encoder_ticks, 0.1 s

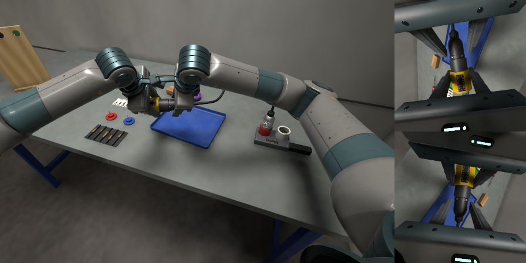R joints 73 36 -64 118 -129 96 -7, 673 -145 977, 57 8 -82, 80 -24 54, 58. L joints 80 15 -74 98 -122 80 150, 698 -82 970, 46 -32 -83, -80 25 -54, 54. Torso joints 657. Camera 134 -29 1385, 67 -25 -70, -34 -94 0
2876,2458,1319,3394,582,3135,1970,58,2959,2219,1204,3161,659,2953,3749,54,657

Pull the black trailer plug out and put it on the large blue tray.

2874,2458,1317,3391,577,3130,1968,58,2959,2220,1205,3162,659,2952,3750,44,658
